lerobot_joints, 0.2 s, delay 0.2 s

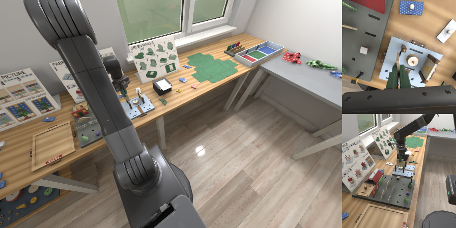R joints 5 42 84 0 54 -30, 565 -106 130, 0 1 -100, 43 -91 -1, 4. Torso joints 433. Base. Camera -106 -41 706, 51 -33 -80, -54 -84 0
{"j1.pos": 4.7, "j2.pos": 41.9, "j3.pos": 84.0, "j4.pos": 0.3, "j5.pos": 54.2, "j6.pos": -30.1, "grip.pos": 4, "t1.pos": 432.7, "forward.pos": 0.0, "left.pos": 0.0, "turn_left.pos": 0.0}

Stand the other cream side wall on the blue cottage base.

{"j1.pos": 4.7, "j2.pos": 42.3, "j3.pos": 84.5, "j4.pos": 0.0, "j5.pos": 53.1, "j6.pos": -29.1, "grip.pos": 0, "t1.pos": 432.7, "forward.pos": 0.0, "left.pos": 0.0, "turn_left.pos": 0.0}
